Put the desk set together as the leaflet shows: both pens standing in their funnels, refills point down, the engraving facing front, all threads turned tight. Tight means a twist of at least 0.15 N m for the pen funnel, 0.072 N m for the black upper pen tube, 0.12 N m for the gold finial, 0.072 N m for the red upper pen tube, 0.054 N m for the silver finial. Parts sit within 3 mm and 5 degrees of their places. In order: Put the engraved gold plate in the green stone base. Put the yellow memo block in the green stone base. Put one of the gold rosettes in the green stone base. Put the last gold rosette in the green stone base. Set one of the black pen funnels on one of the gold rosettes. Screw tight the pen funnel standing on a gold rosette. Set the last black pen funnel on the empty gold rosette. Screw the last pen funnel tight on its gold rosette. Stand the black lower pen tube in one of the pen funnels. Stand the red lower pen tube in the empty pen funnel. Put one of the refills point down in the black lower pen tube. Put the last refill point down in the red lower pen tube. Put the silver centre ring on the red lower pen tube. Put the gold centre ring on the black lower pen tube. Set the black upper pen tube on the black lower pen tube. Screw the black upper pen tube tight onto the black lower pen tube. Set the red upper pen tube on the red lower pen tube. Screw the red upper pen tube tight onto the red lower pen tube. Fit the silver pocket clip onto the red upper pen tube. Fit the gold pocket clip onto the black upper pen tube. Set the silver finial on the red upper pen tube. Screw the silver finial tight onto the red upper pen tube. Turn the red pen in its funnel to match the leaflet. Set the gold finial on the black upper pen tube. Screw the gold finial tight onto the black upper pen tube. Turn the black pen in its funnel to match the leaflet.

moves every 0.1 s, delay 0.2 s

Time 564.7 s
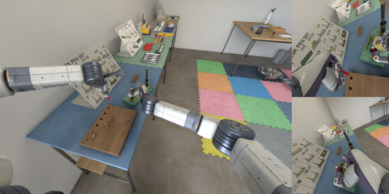C545 R479620385423544546551500586016t517525607i517569607m506544574r490541566l479539559e572594295 L447609368500600500534500406002t517466606i519443608m507456563r490459556l478459551e385547300 E512544

Re497497502 L515488508500482500500
L515489509500482500500
Ri500495500 L516491509500482500500
Rt500501500i500495500 L518492509500481501500
Rt500497500i501495500 L520493510500481501500e535494519
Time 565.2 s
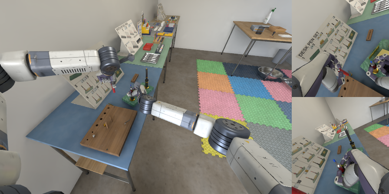C545 R477621386423544546551500586009t517530607i518564608m506544574r490541566l479539559e568594296 L456600373501600500564500423002t517466606i519443608m507456563r490457556l478458551e400542313 E512544

Rt500496500i501495500 L521494511500482500500e538493518
R500500500i501495500 L522495512500482500500
Ri500495500 L522495512500482500500
Ri500495500 L522496512500482500500
Ri500495500 L521496511500484500500e538494509
